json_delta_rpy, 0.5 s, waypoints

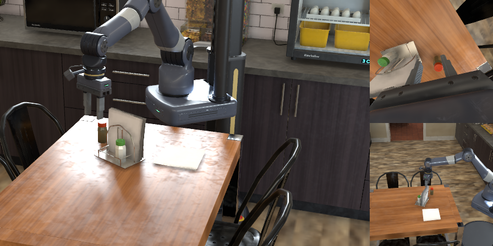R 524 383 117, 4 2 -100, 42 -91 0, 46. Camera 1037 2112 846, -40 -83 -39, -91 42 3

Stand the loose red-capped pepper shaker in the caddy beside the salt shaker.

{"arm": {"position": {"x": -35.0, "y": -23.6, "z": -29.8}, "rotation": {"roll": -0.2, "pitch": 0.0, "yaw": 0.0}}}
